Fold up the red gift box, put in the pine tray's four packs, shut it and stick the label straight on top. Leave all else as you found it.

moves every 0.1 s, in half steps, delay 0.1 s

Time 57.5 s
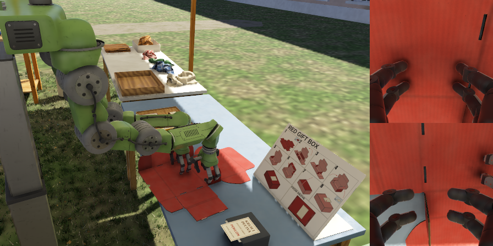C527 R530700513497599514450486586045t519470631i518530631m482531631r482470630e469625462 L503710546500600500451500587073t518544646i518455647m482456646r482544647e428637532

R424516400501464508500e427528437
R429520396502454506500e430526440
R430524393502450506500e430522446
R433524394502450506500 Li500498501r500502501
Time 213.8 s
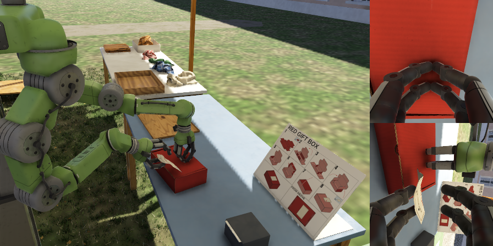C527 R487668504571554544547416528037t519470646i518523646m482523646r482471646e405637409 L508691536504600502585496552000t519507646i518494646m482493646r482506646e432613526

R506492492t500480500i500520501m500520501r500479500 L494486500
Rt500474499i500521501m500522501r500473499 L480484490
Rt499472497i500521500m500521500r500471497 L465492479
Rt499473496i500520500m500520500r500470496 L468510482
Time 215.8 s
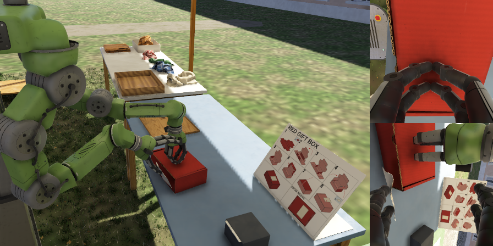C527 R489665500570558542549418530126t519428648i518574647m482574646r482428648e403636409 L498690530503600502585496552000t519507646i518494646m482492646r482506646e419619523

Rr500499499 L485522493
L498520501
Rr500498499 L503502501
Rt500499499 L499474503
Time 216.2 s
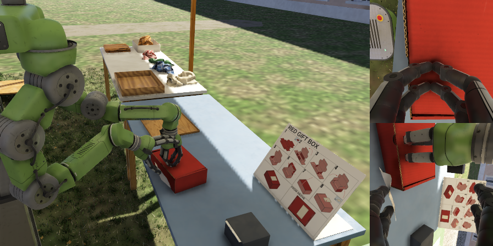C527 R488664500570557542549418530126t519427647i518574647m482574646r482428647e403636409 L494692527503600502585496552000t519507646i518494646m482492646r482505646e415621522

L494442506t500499500i500502500m500502500r500499500
Rr500499500 L479420524502500495500t500514505i500486505m500487505r500514505
Rr500499500 L457418545507500489500t500541507i500455506m500457506r500545506
L440420564509500484500t500559501i500436500m500438500r500564500
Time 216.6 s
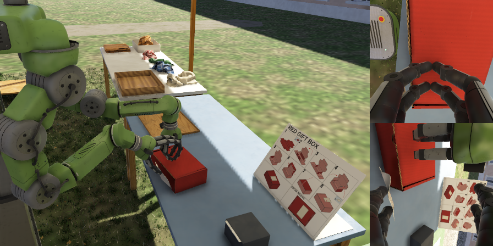C527 R489665500570558542549418530126t519426646i518574647m482574646r482426646e403636409 L493682530505600502585495552001t519510647i518492647m482491647r482507647e412619522

Rt500500501 L432424577511500483500t500549496i500445495m500447495r500555495
L438432575511500483500t500531493i500468493
L448444563510500486500m500487496r500513496
Rt499500500 L468468537506500494500
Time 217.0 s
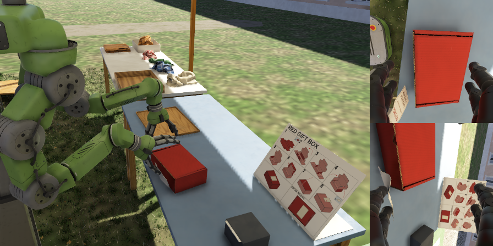C527 R488665500570557542549418530126t519425646i518574647m482574646r482425646e403636409 L480666544518598509584480551123t519570648i518430648m482431648r482570648e395620524

L488488513
Rr500501500 Lt500499500
Lt500499500
Rt500501500
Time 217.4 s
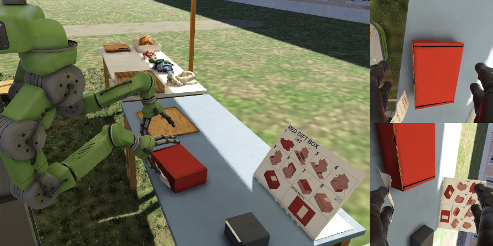C527 R488665500570557542549418530126t518425647i518574647m482574646r482426646e403636409 L477662549521597512583476550126t519575646i518426647m482426646r482574647e391620524

hold
hold
Rt501500500
hold
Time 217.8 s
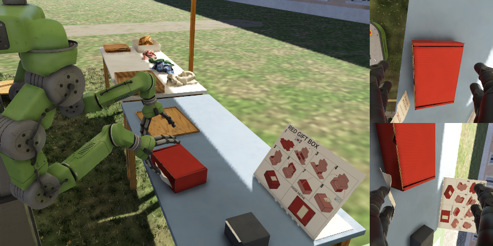C527 R488665500570557542549418530126t518426647i518574647m482574646r482426647e403636409 L477662549521597512583476550126t519574646i518426647m482426646r482574647e391620524

R498496501i500497499m500497500 L501498502t500497500i500502500m500503500r500497500
R498484501501500497500t500507502i500490503m500489503r500511503 L505500513t500492503i500512504m500512504r500488504
R496472501502500495500 L509500524499500503500t500497500i500503500m500502500r500498500
R493468505504500494500t500507502i500493503m500492503 L512500528498500505500t500498501i500504501m500503501r500497501
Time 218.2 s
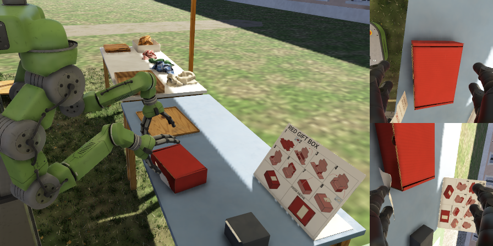C527 R488663500571557542549418529126t519427647i518570647m482570647r482428647e403635409 L477662550521597512583476550125t519571647i518429647m482429647r482571647e392620525

R492470507504500494500t500504501i500495501m500495501 L511500526498500505500t500490502i500516503m500516503r500484503
R493476509504500494500t500504501i500495501m500495501r500503501 L511502524t500500499i500499499m500499499r500501499
R493478511504500494500t500504501i500494501m500494501r500505501 L512500523499500503500t500499498i500499498m500499498r500501498
R496480518504500492500t500505500i500493501m500493501r500508501 L512500521497500503500t500501498i500495497m500495497r500506497
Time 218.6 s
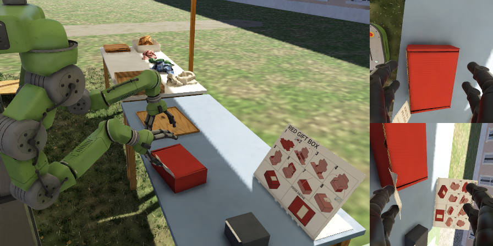C527 R487657502573553544545415527110t518436649i518562650m482561650r482437649e404635408 L480663556517598510584480551106t519563649i518441650m482440650r482560650e397618528

R499482526502498493500t500506500i500492500m500492500r500509500 L510500522497500503500t500497499i500500498m500503498r500498498
R504484535502498495500t500507500i500491500m500491500r501509500 L511500519499500503500t500495500i500503499m500503499r500498499
R510486539504500494500t500508499i500490499m500490499r501509499 L511500519499500504500t500494499i500504499m500503499r500495499
R511490543504500494500t500509499i500489499m500489499r501510499 L510500517499500504500t500496500i500505500m500504500
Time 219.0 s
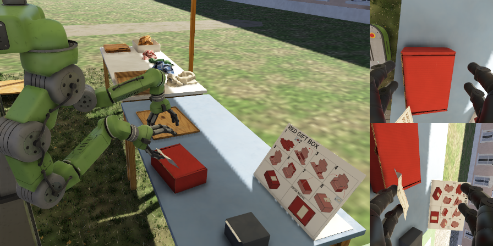C527 R488654507575549545541413526094t518443650i518553651m482552650r482447650e408636411 L483663560514599508585484551110t519563647i518437647m482438647r482563647e402617531

R512496545504500494500t500510498i500488498m500488498r501512498 L510502516499500503500t500495500i500505500m500505500r500496500
R514500544504500494500t500512498i500486497m500486497r501515497 L511502513499500503500t500499500i500506500m500505500r500495500
R515504543504500494500t500515497i500483496m500484496r501517496 L510502511497500503500t500496500i500505500m500505500r500495500
R518504545502498495500t500519496i500479494m500479494r501521495 L510500511497500503500t500496500i500505500m500505500r500495500
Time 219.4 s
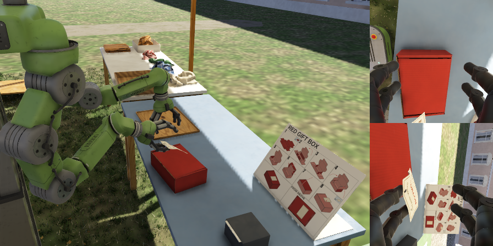C527 R491653517577544546538410523067t518455648i518539649m482538648r482460648e412639418 L485664564511599507585487551098t519557647i518443646m482442647r482559647e407615533

R520504544502498495500t500511498i500488497m500488497r501512497 L510502511499500504500t500495500i500506500m500505500r500495500
R518506538t500495501i500505501m500504501r500496501 L512502509499500504500t500493500m500505500r500495500
R515508529t500497502i500503504m500503504r500497503 L511502507497500503500t500496500i500505500m500505500r500495500
R512508517t500497501i500503503m500503503r500497503 L511500507497500503500t500493500i500506500m500505500r500495500
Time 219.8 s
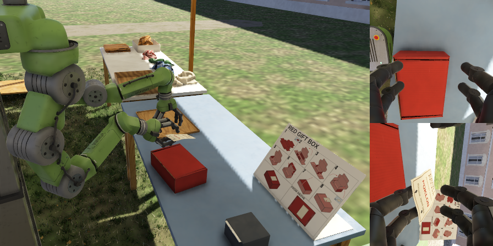C527 R496654526578541547535409521037t518470645i518523645m482523644r482476644e416641427 L488664566508600505585491551086t519552647i518449646m482448646r482553647e412613535

R510508511t500502501i500498502 L510502505t500497500m500505500r500495500
R509510507i500500501m500500501r500500501 L511502502499500503500t500494500i500505500m500505500r500495500
R508510506 L513502502499500503500t500497500i500505500m500505500r500495500
R506512504t500494500i500506500m500506500r500494500 L513502500498500505500t500494500i500505500m500505500r500495500
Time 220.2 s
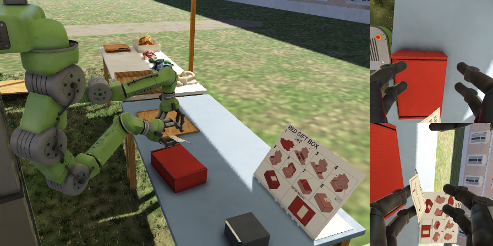C527 R498656530578541548535409521043t518467647i518526648m482526647r482472647e417642430 L491665568505600503586494551075t519546647i518455646m482453646r482547646e416611537

R504512505t500501499i500498500m500498500r500501500 L513502500t500497500i500505500m500505500r500495500
R504512505t500496500i500503500m500503500r500496500 L514504497t500496500i500505500m500505500r500495500
R503512503t500501500i500498500m500498500r500501500 L514504497500500500500t500495500i500505500m500505500r500495500
R500512500t500499500i500501500m500501500r500499500 L511504496i500505500m500505500r500495500
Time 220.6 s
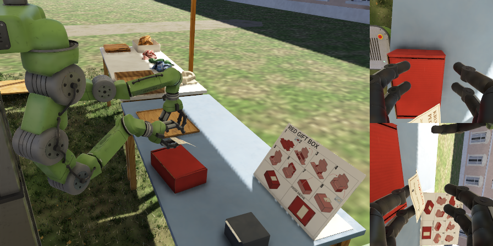C527 R500659531578541548535409521046t518466647i518528648m482527648r482470648e418642432 L494666568503600502586497551064t519541647i518460646m482459646r482542646e420608539

R499510498t500504500i500497500m500497500r500504500 L511504494t500495500i500505500m500505500r500495500
R497510499t500504499 L510504492t500495500i500505500m500505500r500495500
R497510499t500503499i500492497m500493498r500506498 L510502492t500495500i500505500m500505500r500495500
R497512499t500505499i500487496m500489497r500510497 L507504491t500495500i500505500m500505500r500495500
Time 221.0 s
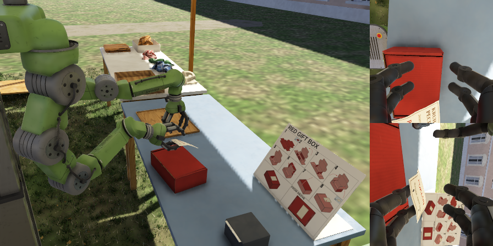C527 R500662531578541548535409522044t518467647i518527648m482526648r482472648e418643432 L497667567502600502586497551053t519535647i518466646m482464646r482536647e423608539

R497510499t500508498i500483493m500484494r500514495 L507504489t500495500i500505500m500505500r500495500
R497510499t500513497i500480492m500480492r500518494 L507504489t500495500i500505500m500505500r500495500
R495510498t500515496i500480491m500480491r500519493 L506504487t500495500i500505500m500505500r500495500
R495510498t500504499i500494498m500495498r500504499 L505504485t500495500i500505500m500505500r500495500
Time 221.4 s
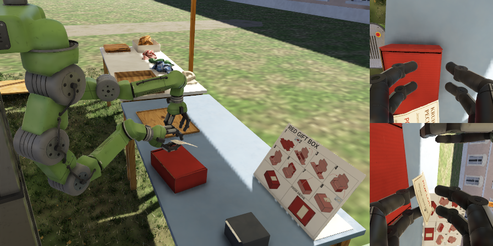C527 R500664531578541548535409521018t518476644i518510642m482511642r482485643e418643432 L499668565503600502586497551041t519528647i518471646m482470647r482531647e424608538

R497510499t500503500i500498502m500499502r500500502 L507504483t500495500i500505500m500505500r500495500
R497510499t500500501i500502504m500498501 L508504482t500495500i500505500m500505500r500495500
R497510497t500504500i500497501m500495500r500504500 L508504482t500495500i500505500m500505500r500495500
R497510497t500508498i500489495m500488495r500513495 L510504481t500495500i500505500m500505500r500495500
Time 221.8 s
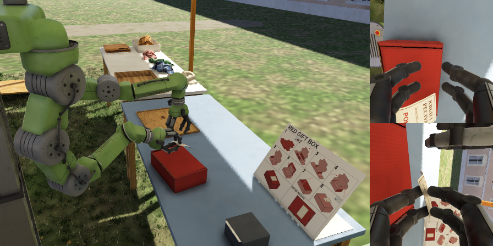C527 R500667531578541548535409521003t518483643i518502641m482505641r482490643e418644431 L501670562503600502586497551029t519522647i518477646m482476647r482525647e425608537

R497510497t500511496i500485491m500484491r500518492 L512504479t500495500i500505500m500505500r500495500
R496510499t500511496i500485491m500482489r500519491 L511504477t500495500i500505500m500505500r500495500
R496510499t500509496i500488492r500518491 L510504475t500495500i500505500m500505500r500495500
R497508497t500507497i500489494m500484491r500515493 L510504475t500495500i500505500m500505500r500495500
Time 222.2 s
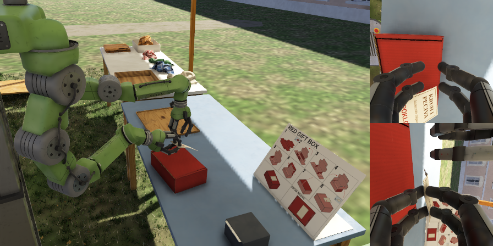C527 R499669530578541548535409521000t518487643i518499640m482503641r482491643e417644431 L503671557503600502586497551017t519516647i518483646m482481647r482519647e427607535

R497508497t500505497i500491494m500486491r500513494 L513504476t500495500i500505500m500505500r500495500
R495508498t500504498i500492495m500487492r500512495 L514504474t500495500i500505500m500505500r500495500
R496506499m500488493r500511496 L513504476t500495500i500505500m500505500r500495500
Rm500487492r500512495 L505502485t500495500i500505500m500505500r500495500
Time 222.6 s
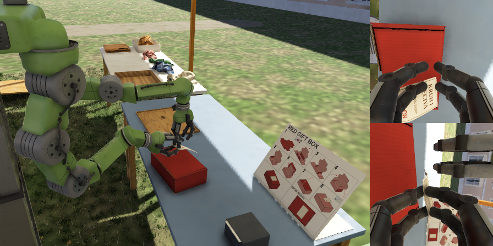C527 R499671530578541548535409521000t518486643i518498640m482502641r482491643e417644430 L506672552502600502586497551005t519510647i518488647m482487647r482514647e430607533

Rt500506498i500490494m500485491r500514494 Lt500496500i500505500m500505500r500495500
Rt500507497i500489493m500484490r500515493 Li500505500m500505500r500495500
Rm500483489 Lm500505500r500495500
R497504499503502501500 L501502496t500495498i500507497m500505498r500495498
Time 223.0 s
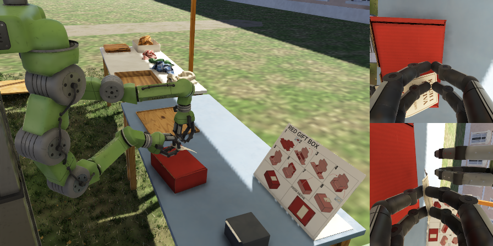C527 R499671530578541548535409521000t518486643i518498640m482502641r482491644e417644430 L507673550503600502586497551000t519506647i518492647m482492647r482508647e430606532

R496520499508506504500i500488492 L510522475t500494498i500507497m500505498r500495498
R494536500511508507500m500482488r500516492 L518542455m500505497r500495497
R491540499508506506500t500508497 L522552448499500498500
R487536494505502502500i500487491m500481487r500517492 L520548450
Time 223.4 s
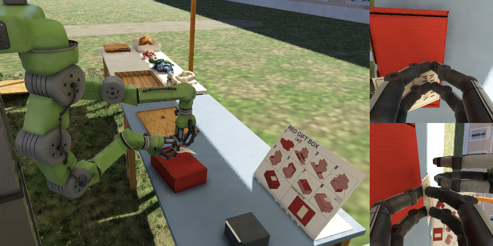C527 R498675530579541547538409516000t518486643i518498639m482502641r482491644e417645431 L510678546502600502586497551000t519505647i518493647m482494647r482507647e433607530

R485532493 L510528469
R485528493 L502508489t500496498
R488516496500500500500 Li500506497
Rr500516493
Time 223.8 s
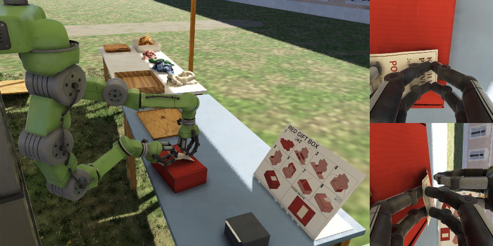C527 R496683529579541547539409513000t518487643i518498639m482502641r482491643e417646429 L513684539503600502586496551000t519505647i518493647m482494646r482507646e435608528

Rm500481487
hold
Rt500507497r500515493 L496498501t500497498i500506497m500504498
R498498501500504500500m500481486 L494500506i500505497r500496498
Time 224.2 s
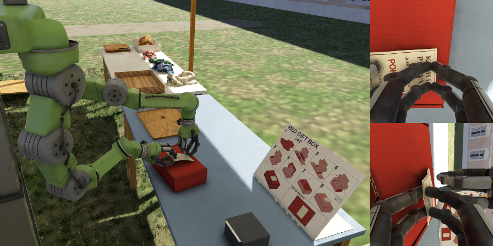C527 R495684529579541547539409513000t519487643i518498639m482502640r482491644e417646429 L513684539503600502586496551000t519505647i518493647m482494646r482507646e435608528

R498498501500506500500 L490504514
R497498503500506500500m500480486 L487506517i500505498
R496498501500504500500i500486490m500480486r500516493 L486508515
Rt500508497m500480485 L491518510t500497498i500505498
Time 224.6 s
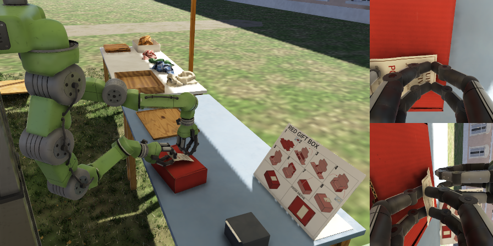C527 R495683529580541544540409512000t519486643i518498639m482501640r482491644e417646430 L512685542504600502586496551000t519505646i518493646m482494646r482507646e434609529

L495528504501500502500
Rm500479485 L497532499
R500500500 L499528498
Rm500480486r500517492 L497518499t500497499m500503499
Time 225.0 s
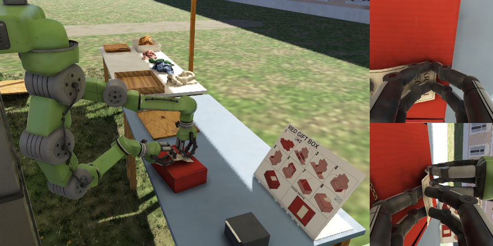C527 R495683529580541544540409512000t519486643i518497639m482501640r482490644e418646430 L511690543502600502586497551000t519506646i518493646m482494646r482507646e435610530

Rt500508497i500487491m500483487 L493514498t500497499i500503499
Rt500507497i500488492m500484488r500518492 Lr500496498
Rt500506498i500489493m500485489r500517493 L493510498t500484491i500521489m500521489r500478488
Ri500490493m500486490r500516493 L493498498t500473482i500536474m500535475r500464474
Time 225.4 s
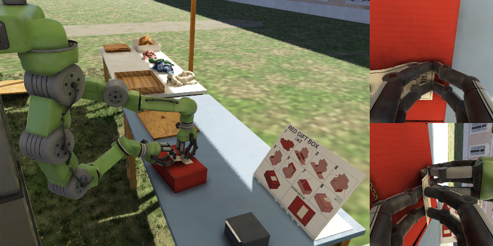C527 R495684529580541544540409512000t519486644i518497639m482499639r482489645e418646431 L511691543503600502586496551000t519506646i518494645m482495645r482507646e435610530

Rt500505498r500515493 L499486492t500469478i500541468m500539469r500459468
Ri500491494r500515494 L516484467t500472481i500538471m500536472r500462471
Rt500505498i500492495m500487491r500514494 L528492448t500471481i500539471m500537472r500461471
L520512461t500471480i500540469m500538470r500461469
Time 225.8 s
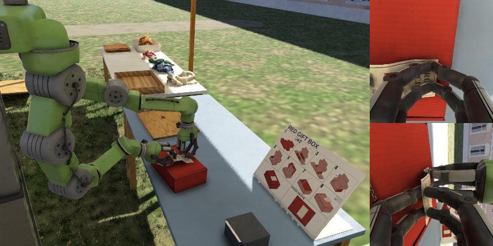C527 R496684529580541544540409512000t519485644i518497638m482499639r482489645e418646431 L512690540503600502586497551000t519504645i518495645m482496644r482505645e436609528

L507522485t500470479i500541468m500539469r500460468
Rt500504498 L497518499t500469479i500543467m500540468r500459467
Rr500514494
hold
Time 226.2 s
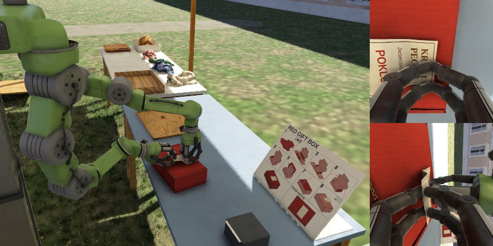C527 R496684529580541544540409512000t519485644i518497639m482499639r482489645e418646431 L516691535503600502586496551000t519504645i518495645m482496644r482505645e440606526

Rt500505498 L492510501i500542467
Rt500506498i500491494m500486490r500516493 L494496500
Rt500507497i500490493m500485489 L491486503
Rr500517492 L482484515
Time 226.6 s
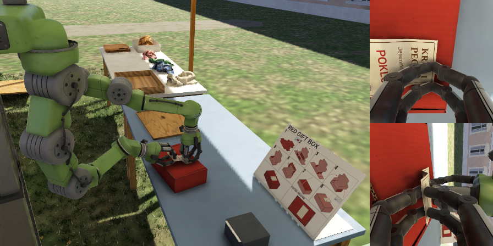C527 R496684529580541544540409512000t519485644i518497639m482499639r482489645e418646431 L515691535502600502586497551000t519504645i518495645m482496644r482505645e440606526

Rt500507498 L475494524i500543466
L479514518
L492526507
L498520501
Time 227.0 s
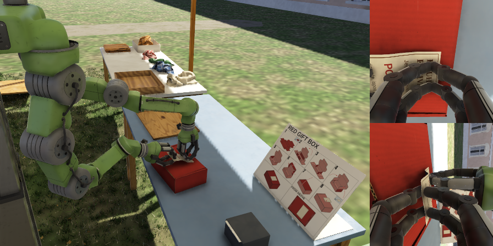C527 R495683529580541544540409512000t519485644i518496638m482499639r482489645e418646431 L512691539503600502586497551000t519504645i518495645m482496644r482505645e436609528

Rt500506497i500492495m500487490r500515493
Rt500505498i500494496m500488492r500514494
Rt500504498m500489493r500512495
Ri500495497m500490494
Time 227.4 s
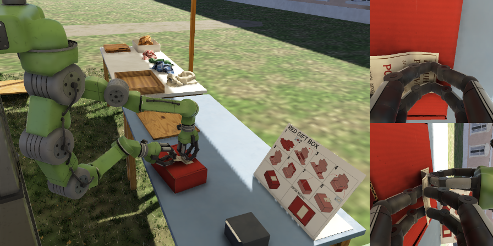C527 R495684529580541544540409512000t519485644i518496638m482499638r482488645e418646431 L513691539503600502586496552000t519503645i518495645m482496644r482505645e437609528

hold
Rt500503499i500497498m500493496r500509497 Lt499472481i500540470m500537472r500462471
R496496499t500501499i500499499m500498498r500503499 Lt499477487i500534479m500530481r500469480
R495496498t500499500i500501500m500501500r500499500 Lt499483491i500526486m500523487r500476487
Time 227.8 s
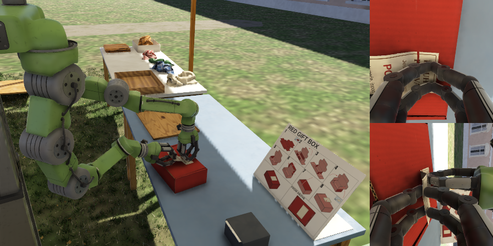C527 R495684529580541544540409512000t519484645i518496638m482499639r482488645e418646431 L513691539503600503586496551000t519503645i518494645m482496645r482505645e437609528

R495496498t500499500i500501500m500501500r500499500 Lt500488494i500519491m500516492r500483492
R495496498t500499500i500502500m500501500r500499500 Lt500490496i500515494m500512495r500487495
R493496498t500498500i500503500m500502500r500499499 Lt500492497i500512495m500509496r500490496
Rt500497499i500504500m500504500r500497499 L493516498498500501500t500494498i500510497m500508497r500492497
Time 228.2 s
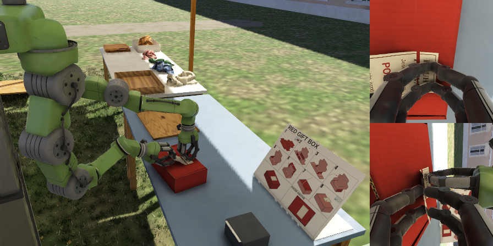C527 R495683529580541544540409512000t519481645i518498638m482501639r482485646e418646430 L513691539503600503586496551000t519504646i518494646m482495645r482506645e437609528

L493518498i500509497m500506497r500493497
Rt500499499 Lt500495499i500508498m500505498r500495498
Rr500500498 Lt500496499i500507498
Rr500501498 Lm500504499r500496499
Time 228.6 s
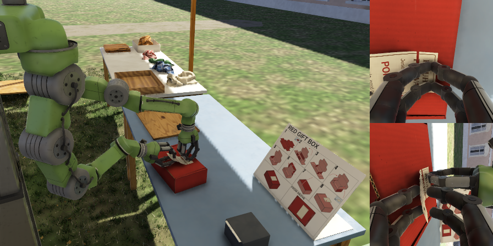C527 R495683529580540544540409512009t519477645i518501638m482504639r482481646e417646430 L513691539503600502586496552000t519504646i518494646m482494646r482506646e437609528

Rt500502499r500502498 Lt500497499i500506499
Lr500496499
Rt500502499r500504499 Lm500504499r500497499
Rt500502499 Li500505499
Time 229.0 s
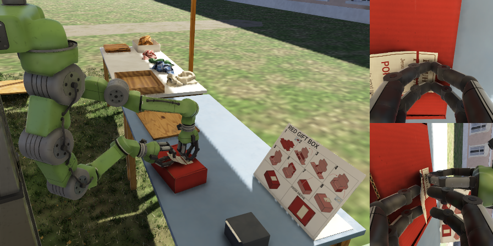C527 R494683529580540544540409512008t519477645i518502639m482505639r482480645e417646430 L513691539503600502586496551000t519504646i518493646m482494646r482506646e437609528

R497498497t500499500i500509504m500509503r500500499 Lt500497499m500503499
R494498496498498505500t500497501i500516506m500513505r500497500
R492500494496494508500t500496502i500518507m500515506r500496501
R492498494494490508500t500497501i500514504m500511504
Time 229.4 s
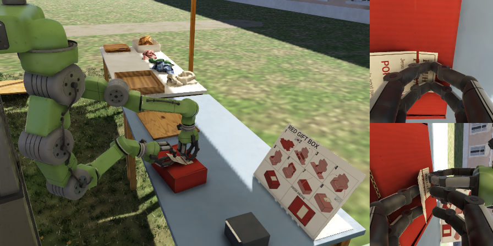C527 R494683529580542544541409512017t519476645i518508642m482511642r482479646e417646430 L513691539503600502586496551000t519504646i518493646m482494646r482506646e437609528

R492498494494490508500t500498500i500509502m500507502r500499500
R489500493494490508500t500499500i500505501m500504501
R489498493494490508500t500504499i500497500m500498500r500504499
R487498492493490509500
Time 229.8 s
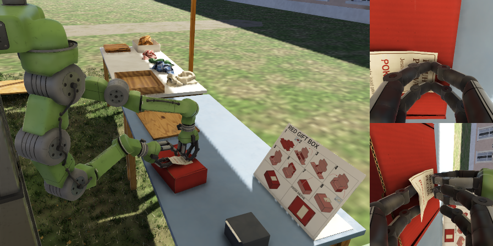C527 R493684528574547548544412518036t518471647i518522646m482522646r482475647e416645428 L513691539503600502586496551000t519504646i518493646m482494646r482506646e437609528

R485498493493490509500
R485500493495492510500t500503499i500497500m500497500r500503499
R485500493495492510500i500505501m500504501r500497501
Rm500505501r500497501
